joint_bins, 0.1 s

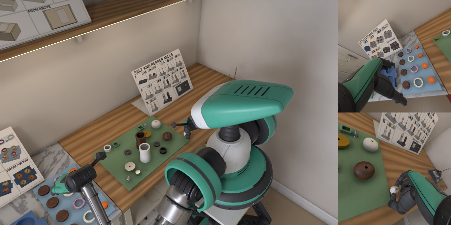R joints 69 56 -85 139 34 -108 116, 368 -178 29, -1 -1 -100, 78 -62 0, 9, tips 18 30 106, 18 64 108, 6 44 63, -10 42 56, -22 42 51. L joints -4 55 56 126 64 -108 16, 342 481 239, 0 0 -100, -96 -26 0, 96, tips 15 12 123, 21 -106 124, 4 -106 125, -13 -107 122, -28 -104 102. Torso joints 264. Base. Camera -231 600 1037, 52 -55 -65, -73 -69 0

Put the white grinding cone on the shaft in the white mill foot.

129 138 136 125 136 128 127 0 128 128 128 128 128 128 128 128 128 127 129 128 128 128 128 128 128 128 128 128 128 128 255 128 128 128 128 128 128 128 128 128 128 128 128 128 128 128 128 128 128 128
